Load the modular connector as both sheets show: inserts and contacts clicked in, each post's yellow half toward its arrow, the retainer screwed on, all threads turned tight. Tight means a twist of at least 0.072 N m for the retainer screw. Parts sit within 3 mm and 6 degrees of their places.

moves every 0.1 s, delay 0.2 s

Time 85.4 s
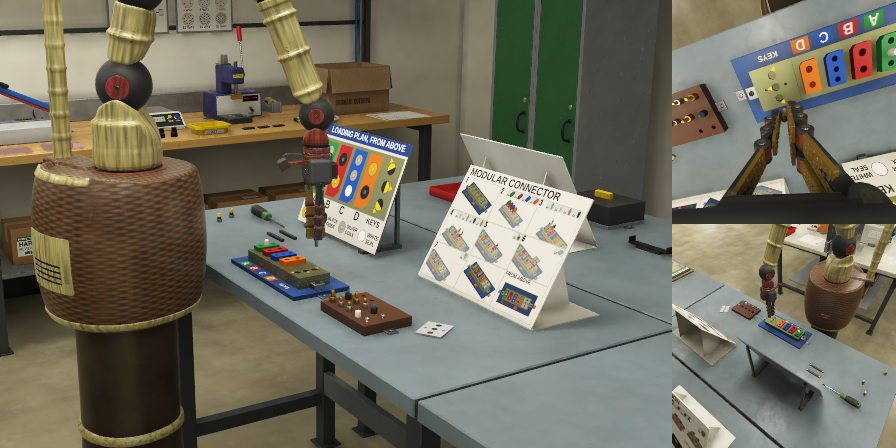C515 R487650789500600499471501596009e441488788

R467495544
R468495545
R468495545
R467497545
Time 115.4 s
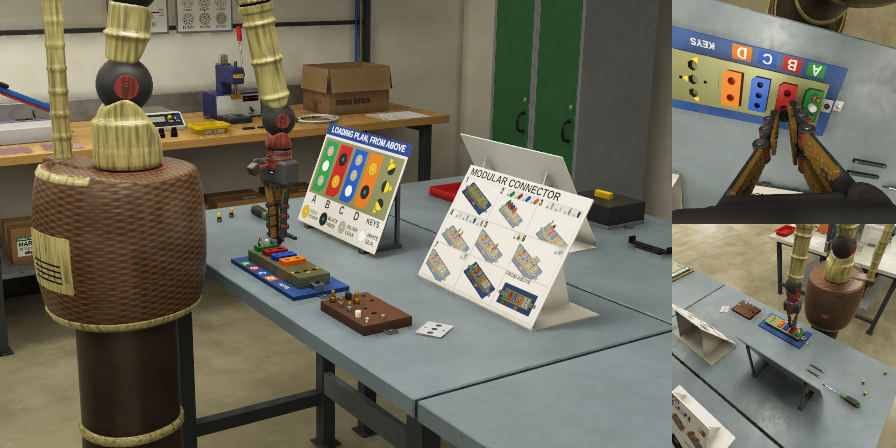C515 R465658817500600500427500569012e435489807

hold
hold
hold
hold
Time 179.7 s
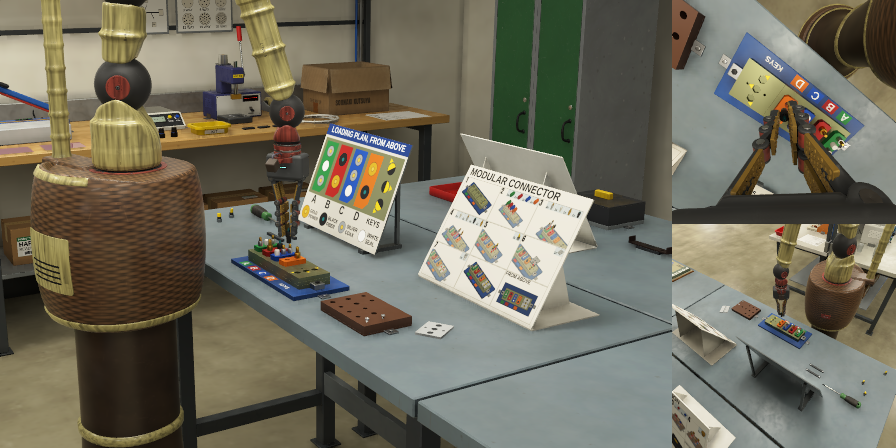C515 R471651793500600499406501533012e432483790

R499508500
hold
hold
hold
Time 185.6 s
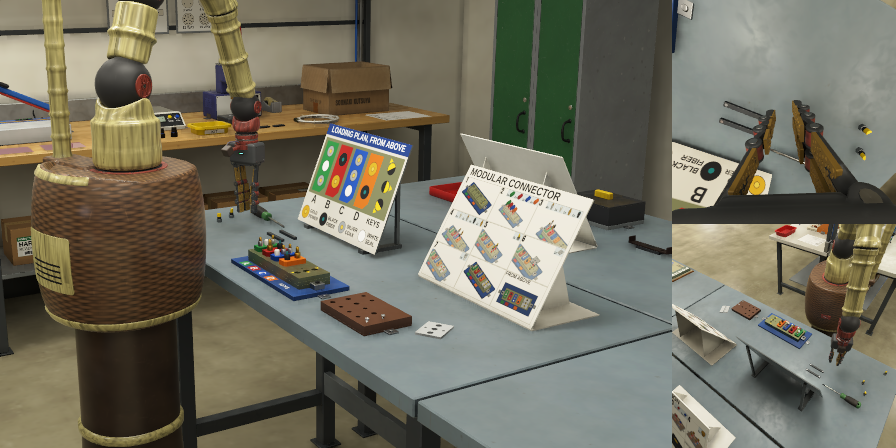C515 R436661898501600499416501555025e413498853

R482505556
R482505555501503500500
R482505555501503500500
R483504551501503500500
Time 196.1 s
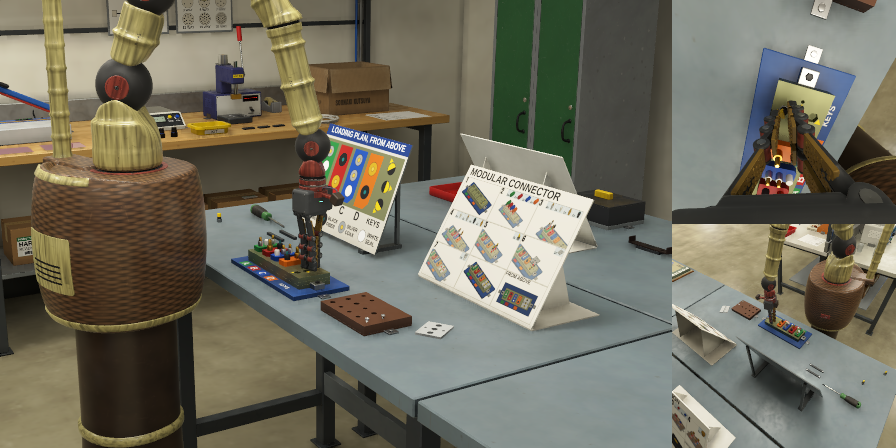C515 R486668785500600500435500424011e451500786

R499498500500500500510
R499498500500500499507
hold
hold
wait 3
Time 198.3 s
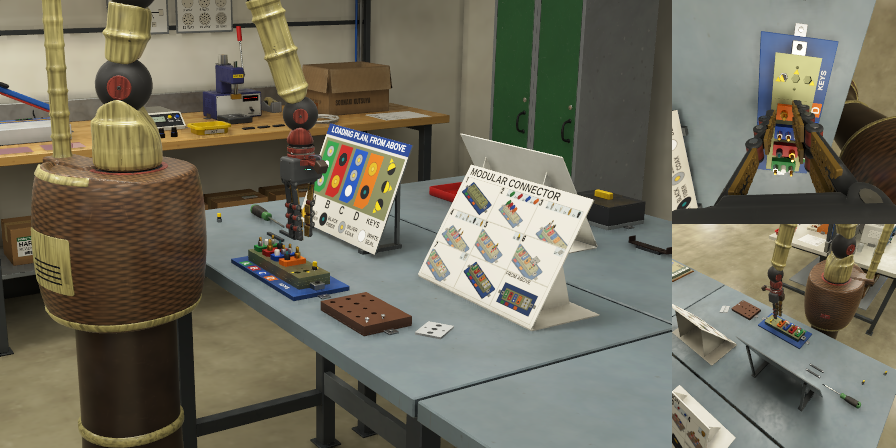C515 R478651796501600500423501437025e436485793

R462505546501515500500
R462504546501515500500
R462504547501515500500
R462504547501516501500
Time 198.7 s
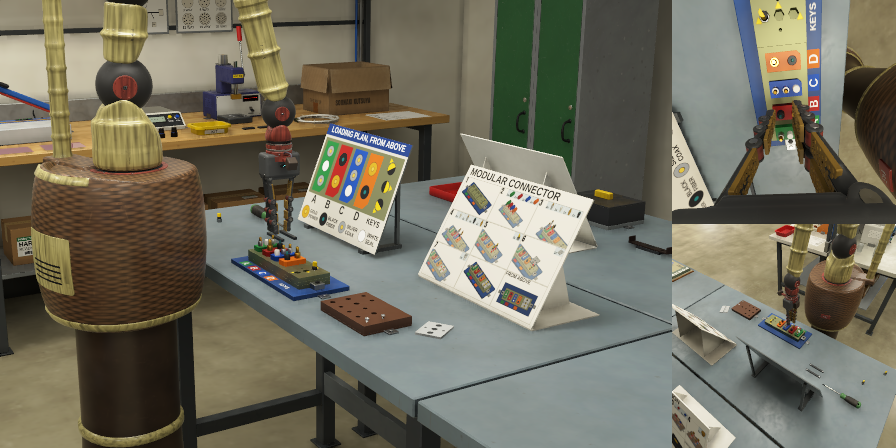C515 R463653815501600499411500455025e430485805

R462505547501516501500
R463505547501516500500
R463505546502516500500
R463505546502517501500
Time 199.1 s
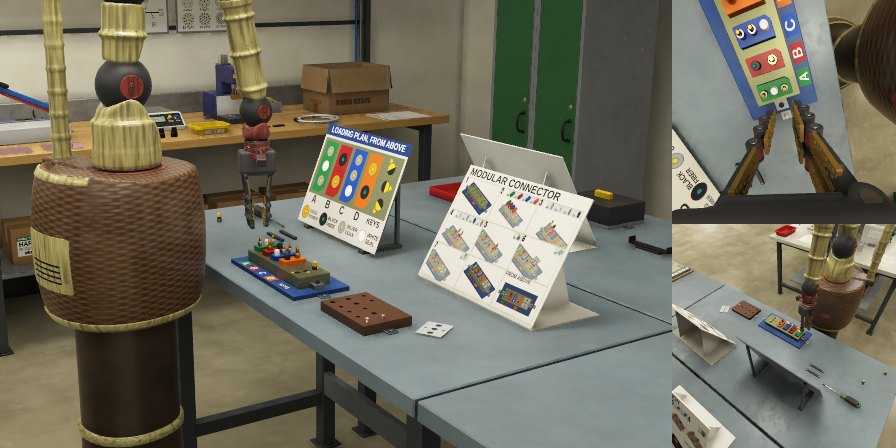C515 R448655834501600498403500475025e423485819

R462505546502517501500
R463504547501517501500
R463505546501516501500
R464505547501516501500
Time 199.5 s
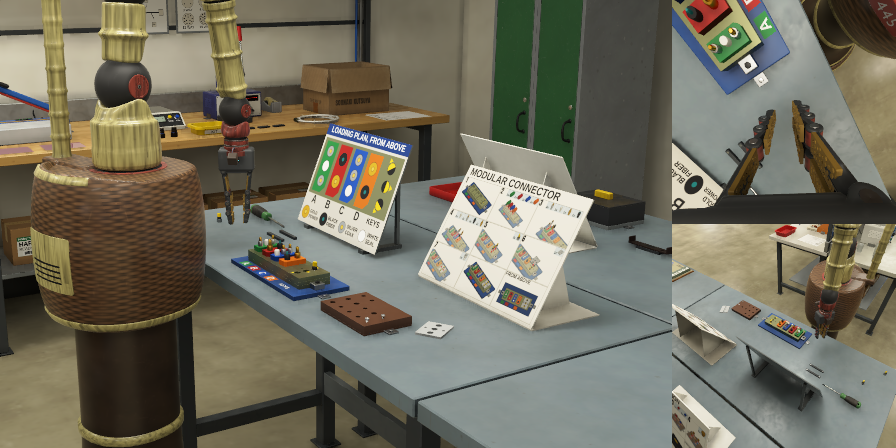C515 R433658854501600499400501499025e414488832

R463505546501516501500
R463504546502516501500
R463504546502516501500
R464504546501516501500
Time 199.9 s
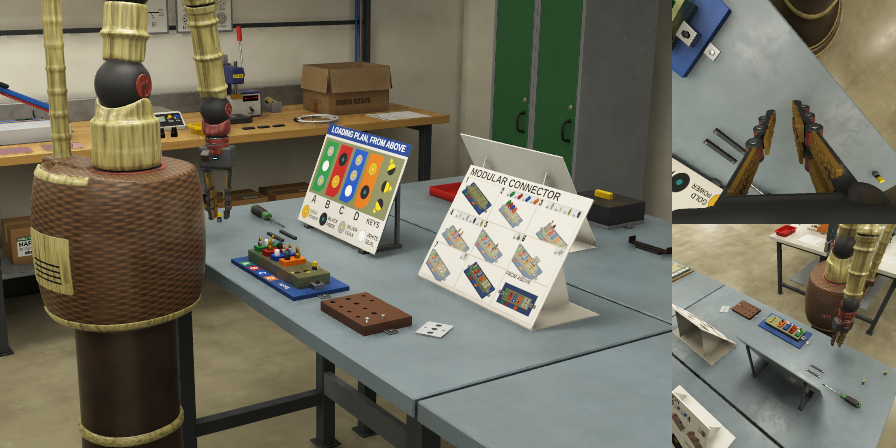C515 R418660873501600498402502521025e404491845

R464505546501516501500
R464505546501515501500
R464504547501514501500
R463504547501514501500
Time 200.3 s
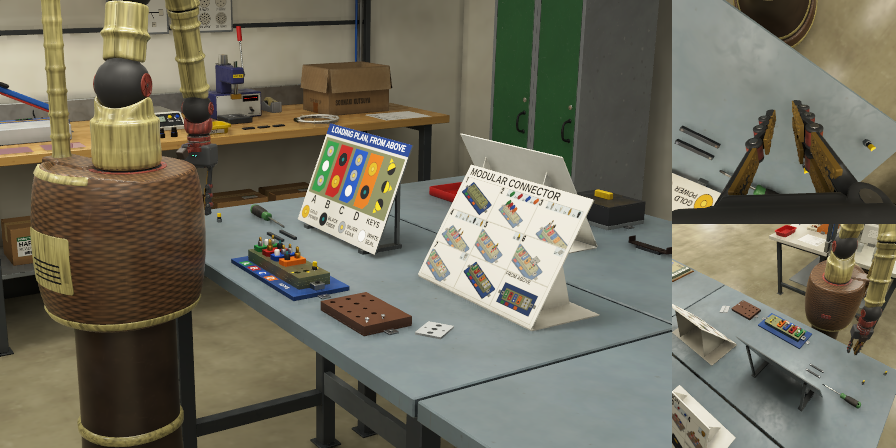C515 R402662892501600499410502543025e393495855

R463505546501513501500
R464504545501513501500
R467504543501512501500
R470503539502510501500
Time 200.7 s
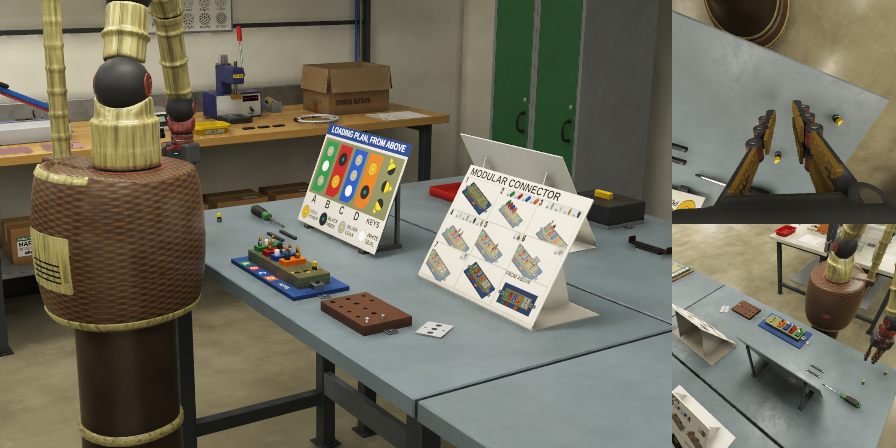C515 R387664911501600499420502559025e383501864

R477502528502507501500
R485501517501504500500
R493500507
hold
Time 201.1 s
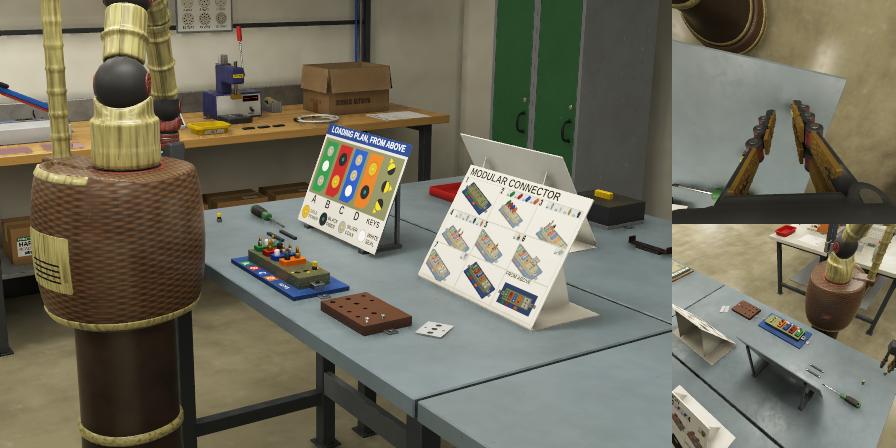C515 R375666927500600499429501570025e376507871

hold
hold
hold
hold
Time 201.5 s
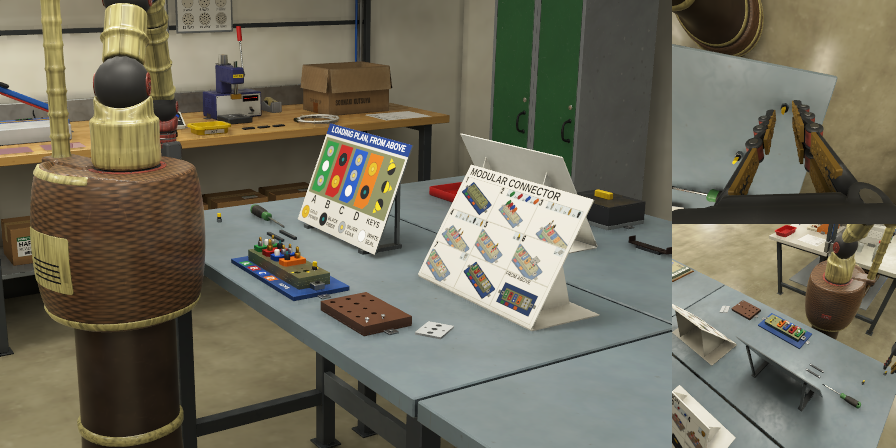C515 R373667929501600499430501571025e375508872

R500498498
R501498497
hold
hold
hold
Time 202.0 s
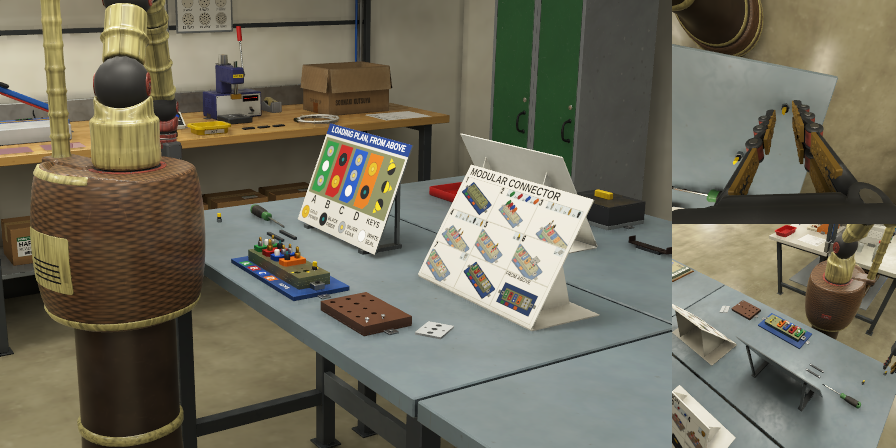C515 R373667929500600499430501571025e375508872

R498502499
R497507499501501500500
R497514498
R498517498
R499515499500500501500
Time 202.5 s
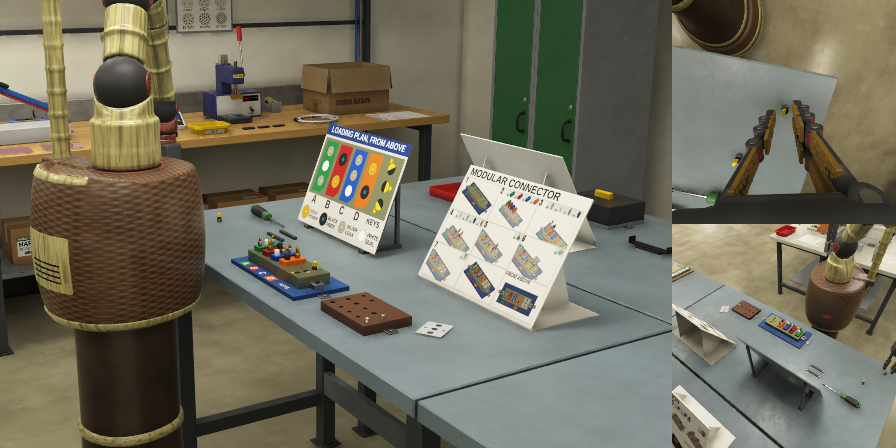C515 R373668929500600500430500572025e375510873

R500510499
R501504499
hold
hold
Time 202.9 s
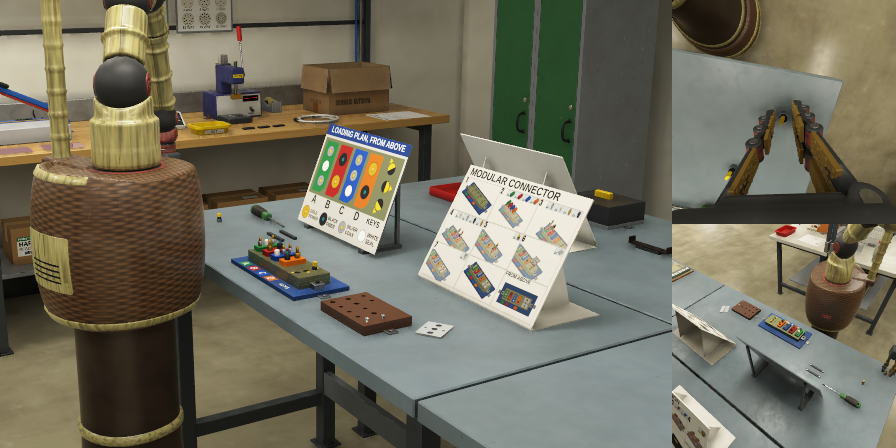C515 R372675929500600500431500572025e375515876

R499498498500500500475
hold
R500499499
hold
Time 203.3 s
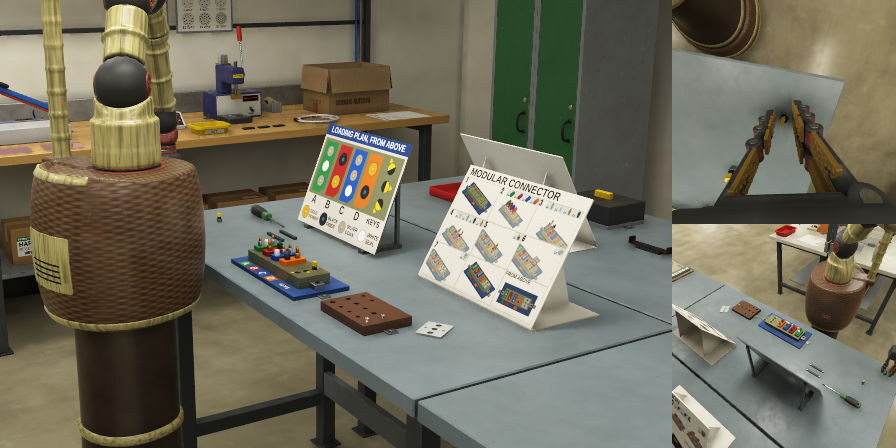C515 R372675929500600500431500572025e375515876

hold
hold
hold
hold
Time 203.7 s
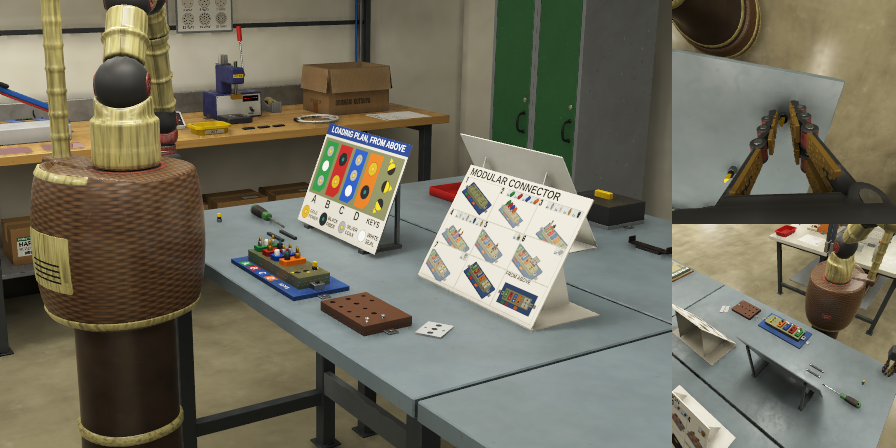C515 R372676929500600500431500572013e375515876

hold
hold
hold
hold
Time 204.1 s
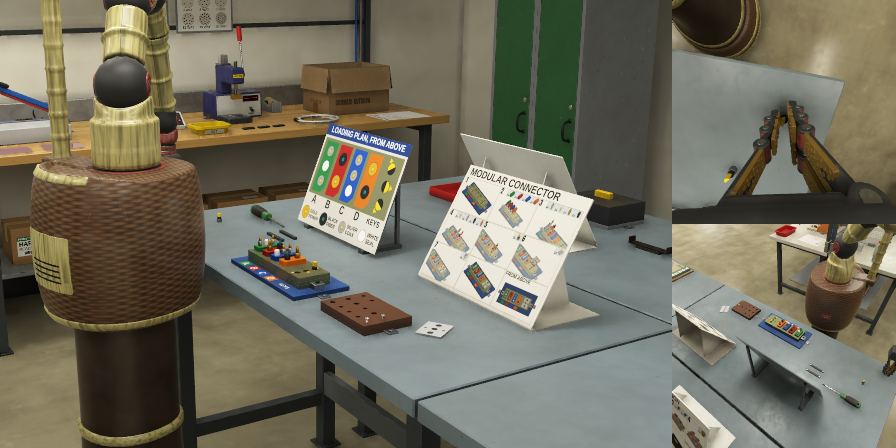C515 R372676929500600500431500572011e375515876

R500496498
R500493498
R500486498
R501480497
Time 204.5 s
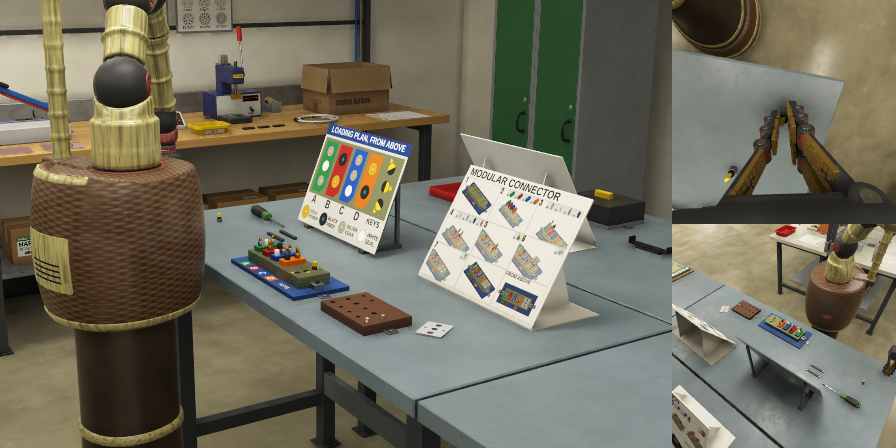C515 R372675929500600500431500572010e375515876

R507471489
R515468477500499500500
R524475465
R531487456499499500500
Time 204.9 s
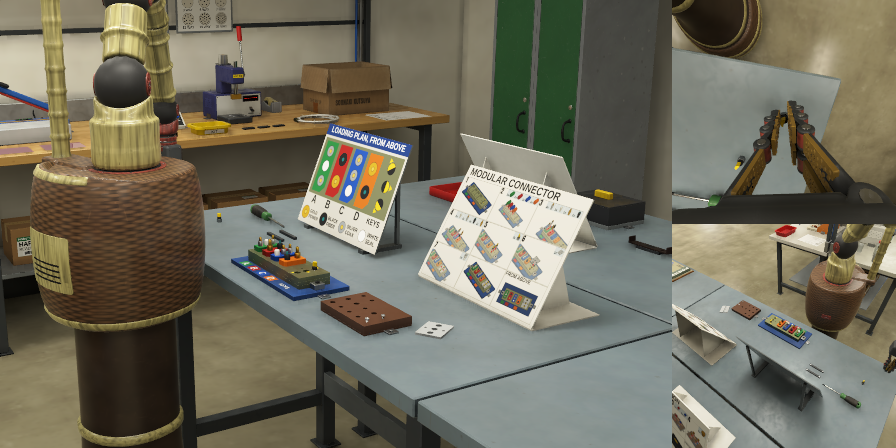C515 R374667927500600500430500572010e375509872

R533494452499499500500
R533494453499499499500
R533494452499499499500
R533494452499498499500
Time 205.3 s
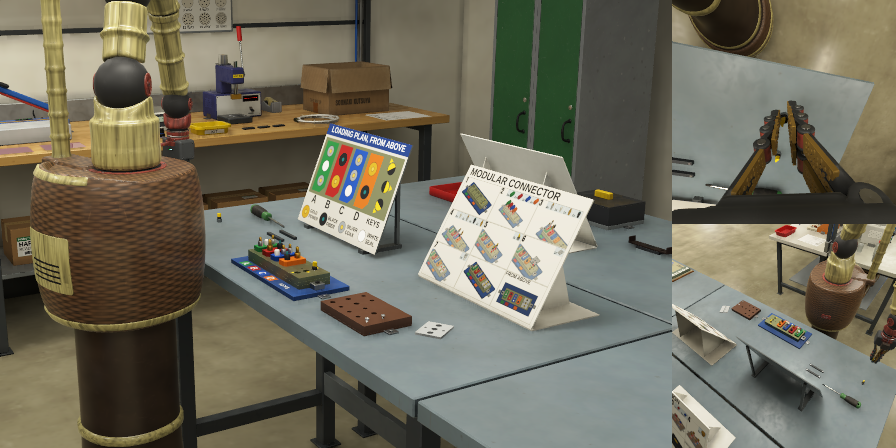C515 R387661909499600500429499571010e383499863

R533495452
R533494452
R533494451499499500500
R533494452
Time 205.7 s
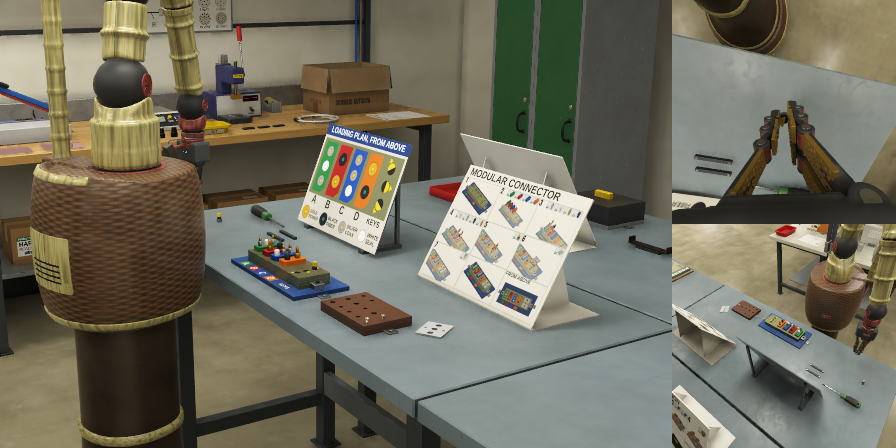C515 R401660890499600500428499569010e391493853

R533495452500498499500
R533495453
R533494452499498499500
R533494452
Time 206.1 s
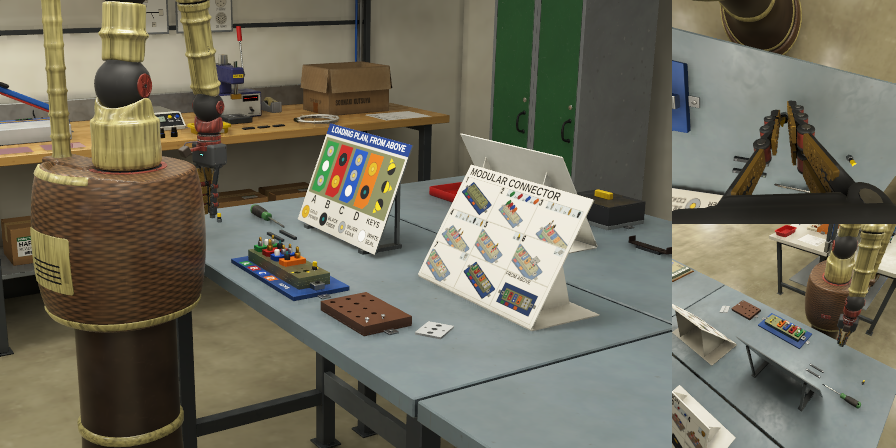C515 R415658871499600501426499568010e401489843

R533495452499499499500
R533495452499499499500
R534494452499498499500
R534494452
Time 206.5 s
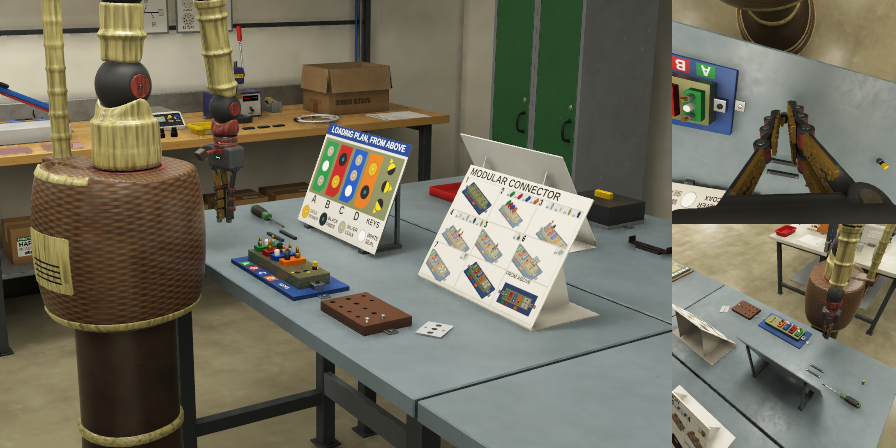C515 R429656852499600501425499567010e411486831

R534494453499499499500
R533495452499499499500
R534494452499498499500e516500469
R534494452e515500469
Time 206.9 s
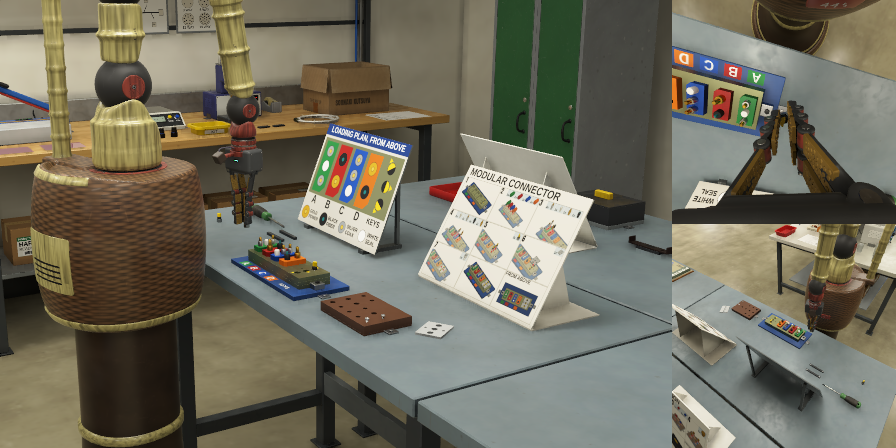C515 R443654833499600501424499565010e420484818

R534494452498499500500e515500470
R534494452498499500500e515501472
R534495453e514502472
R534495453499499499500
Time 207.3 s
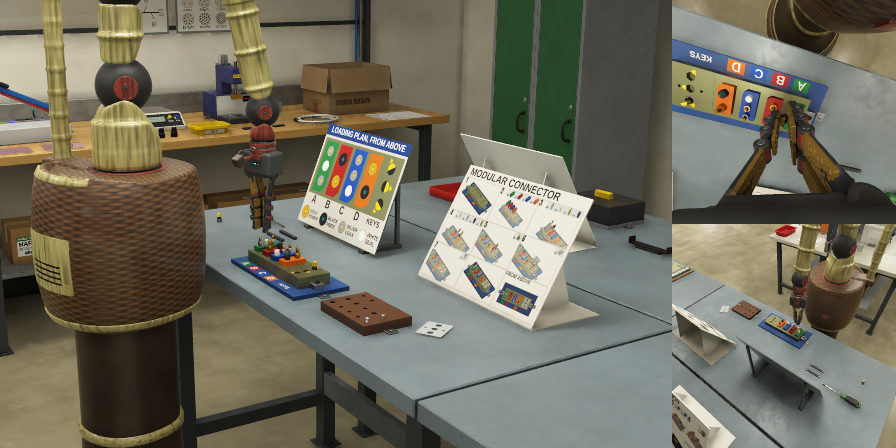C515 R456652813499600501423498564010e426483805

R534494453499498499500
R534494453
R533499454
R530507457498499499500
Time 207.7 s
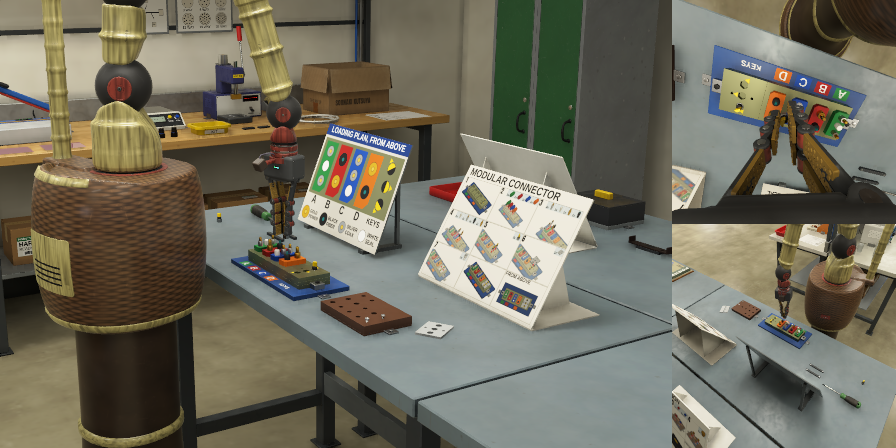C515 R471650794499600502421498562010e431484792

R520521471
R510532486
R502531497499499499500
R500520500
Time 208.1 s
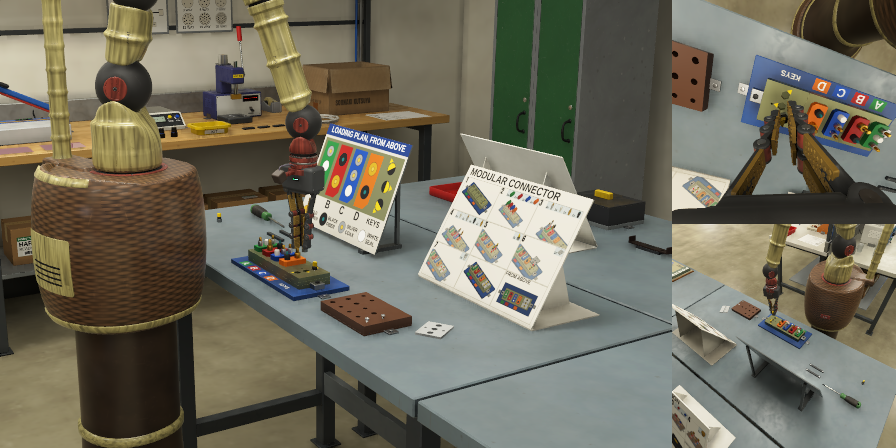C515 R481656780499600501421499561010e439489783

R499508500
hold
hold
hold
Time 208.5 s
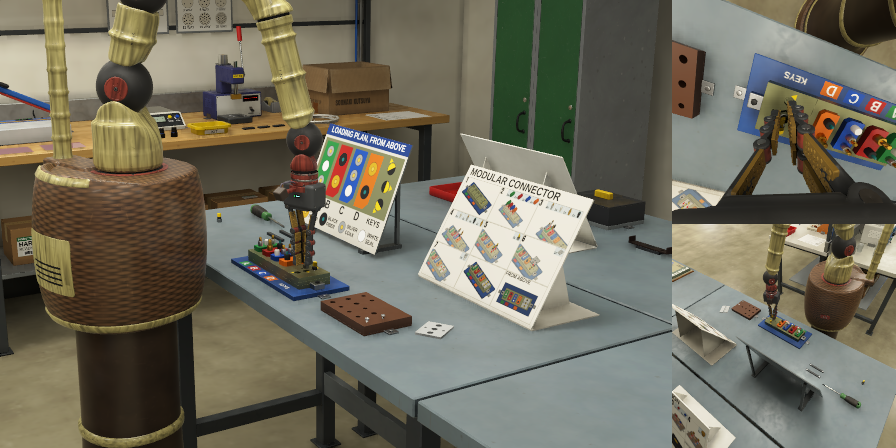C515 R482664779500600500420500560010e445496782

hold
hold
R499499501
R498499502
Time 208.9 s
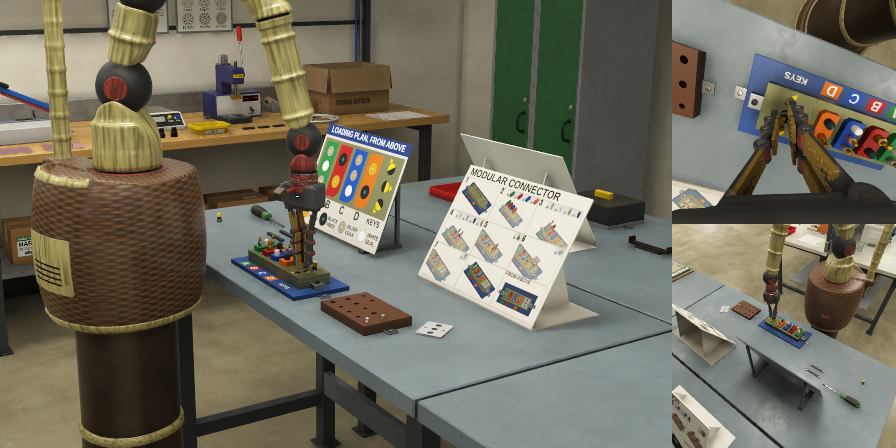C515 R482664779500600500420500560010e446496782

hold
hold
hold
hold
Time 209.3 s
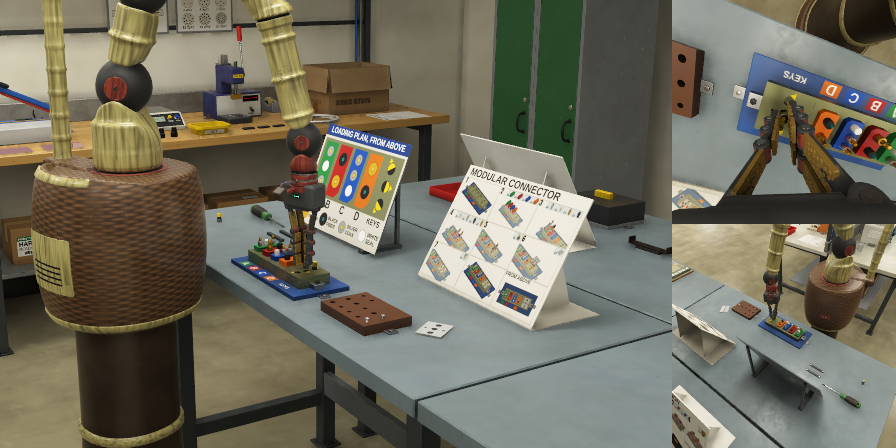C515 R482664780500600500420500560010e446496782

R498501499
R498503499
R498504500
R499504500
R498504500
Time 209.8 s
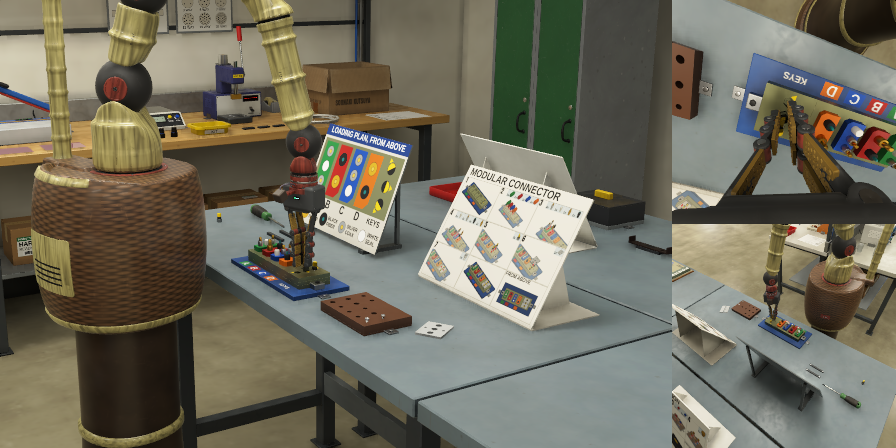C515 R482665780500600500420500560010e446497782

R498504500
R499504500
R499504500
R499504500
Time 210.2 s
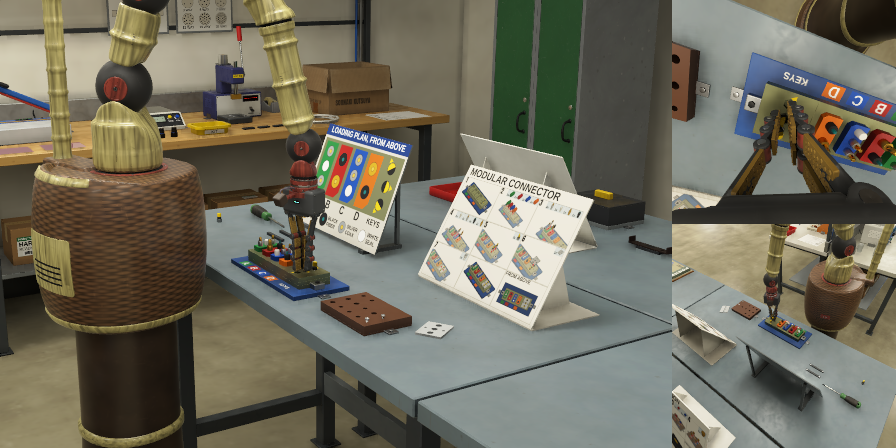C515 R482668780500600500420500560010e448499782

R499504500
R499499500
hold
hold
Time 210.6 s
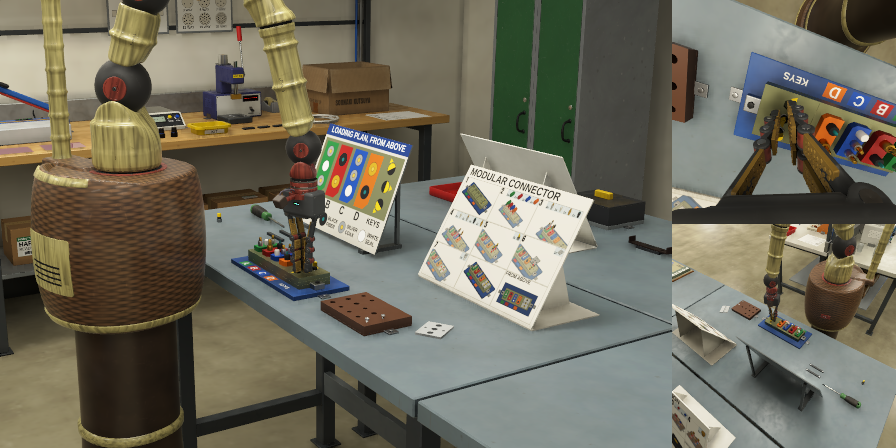C515 R482668780500600500420500560010e448500782

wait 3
R499499500500500500510
R498499500500500500508
hold
hold
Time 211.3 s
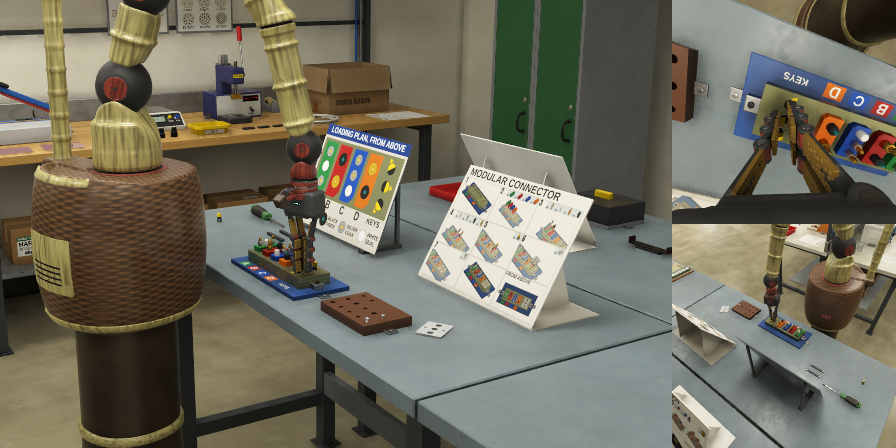C515 R482668780500600500420500560010e448500782

hold
R499498500
hold
hold
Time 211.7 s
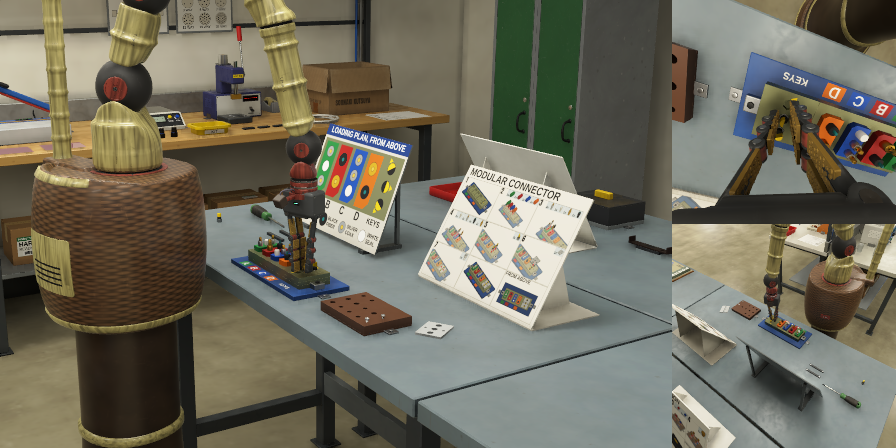C515 R481668780500600500420500560018e448500782

R499496500
R499492500
R499488500
R498485500500500500507
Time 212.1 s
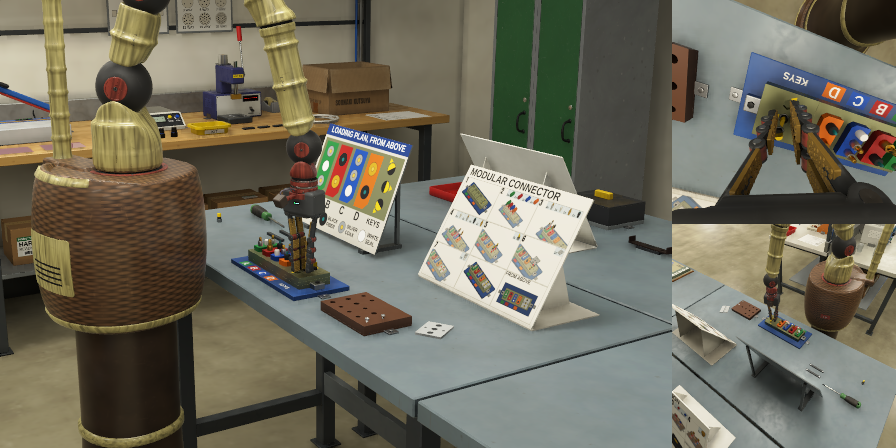C515 R482668780500600500420500560019e448499782

R497476501500498500500
R496467505500496500500
R491465519500492500500
R483472534500489500500
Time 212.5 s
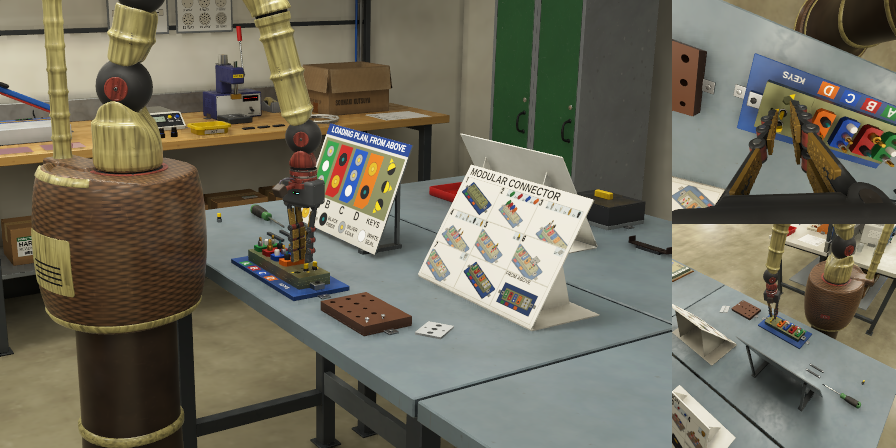C515 R481660780500600500419500559019e444495782

R478486546500488500500
R476498550500489501500
R475505552500489501500
R476505552501488500500
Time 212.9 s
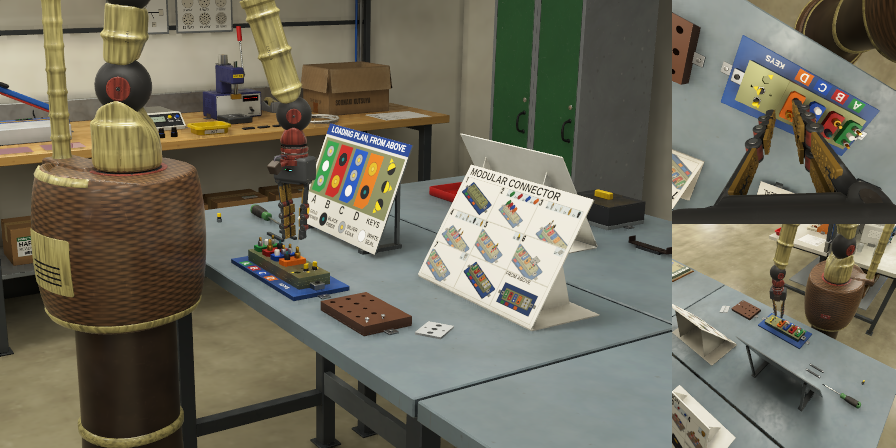C515 R475651795501600499412501547026e434485790

R474505552501488500500
R474505551501488500500
R474505552501488501500
R474505552502488501500
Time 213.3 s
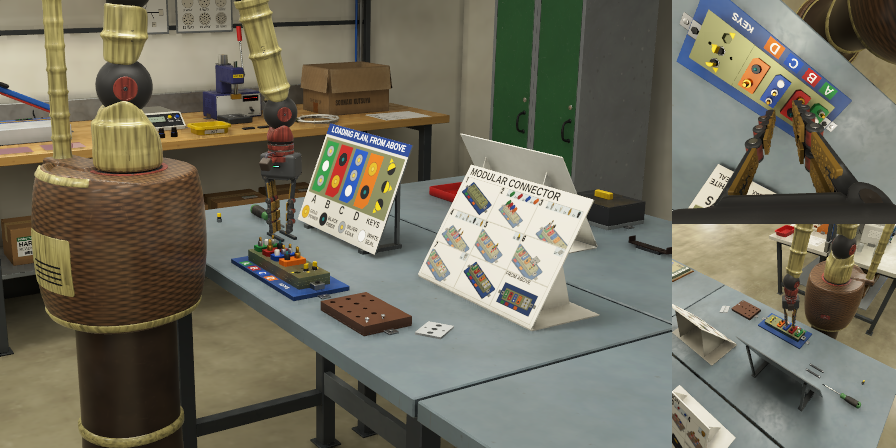C515 R465654816501600499405501532026e431486804

R475505553502488501500
R475505552502487501500
R475505552501487500500
R475505552501487500500
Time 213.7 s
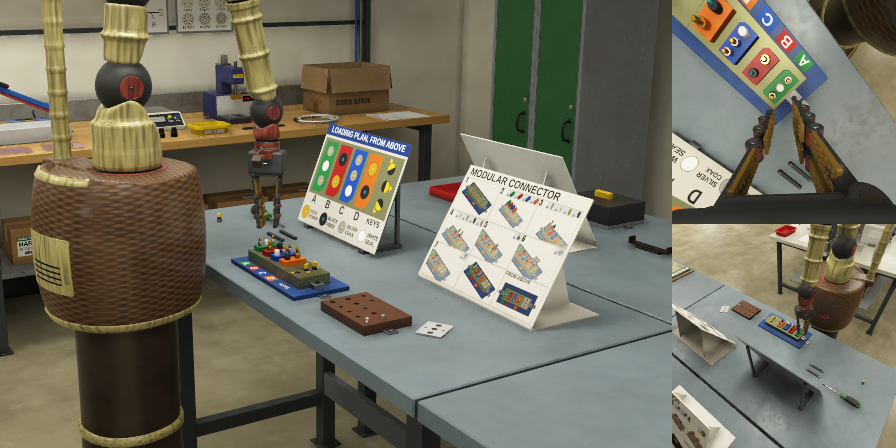C515 R455656837500600499401500515026e427487818

R475505552501487501500
R476505552502487501500
R475506551502488501500
R476505551501488501500
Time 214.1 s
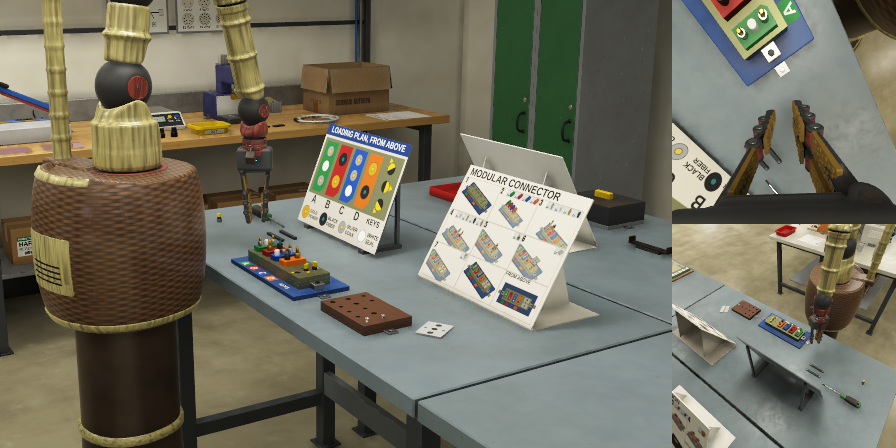C515 R445658859501600498400501497026e421490832

R476505551501488501500
R476505552502488501500
R476505551502488501500
R476504552501488501500
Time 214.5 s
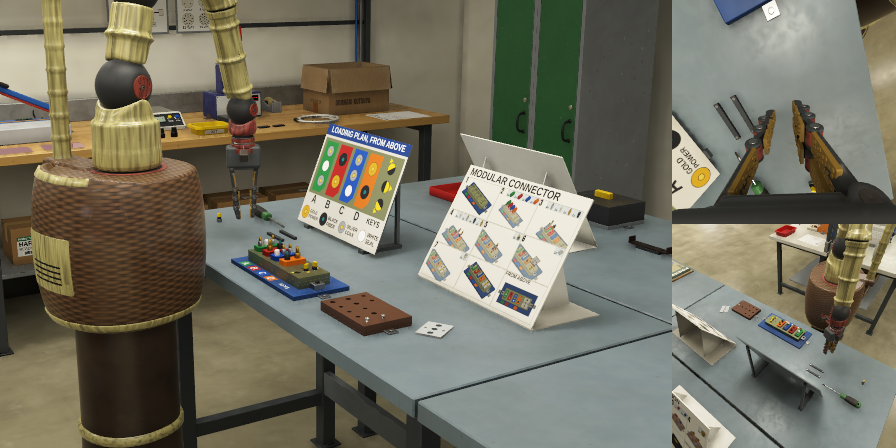C515 R435661880501600499402500480026e414494845

R476504552501489501500
R476505551501489501500
R476505551501490501500
R476505550501490500500
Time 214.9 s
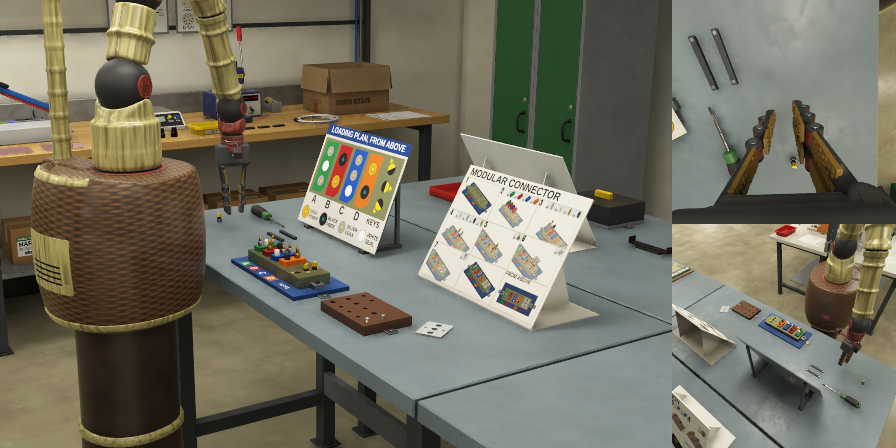C515 R425663901500600499407500465026e407499856

R478504547501491500500
R481503541501493501500
R486502529501495501500
R492501517
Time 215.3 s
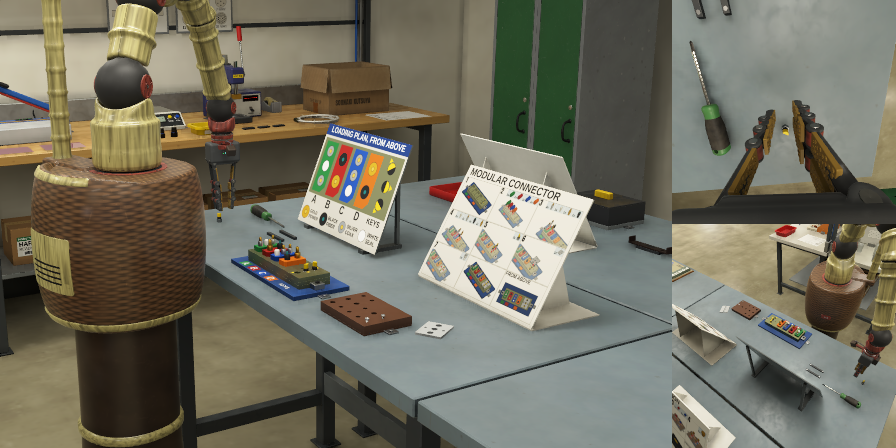C515 R415666922501600499412500452026e400506867

R496499507
hold
R500498498501499500500
R500499498
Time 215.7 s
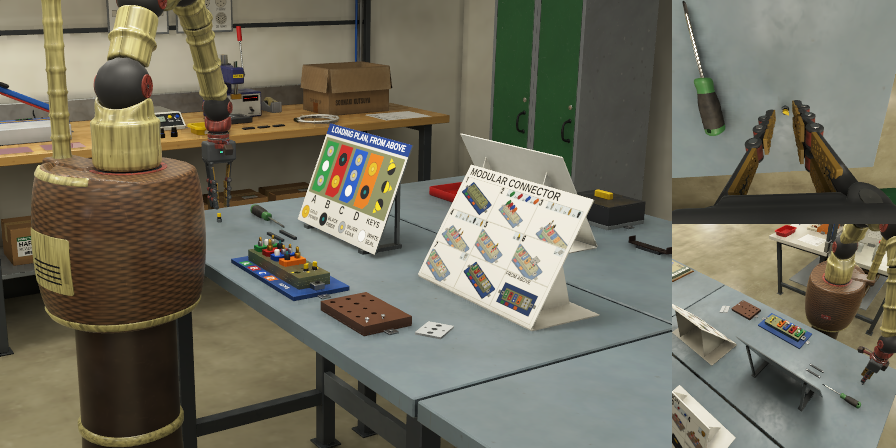C515 R412666929500600499414500450026e398510871

hold
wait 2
R501498498
R501498497
hold
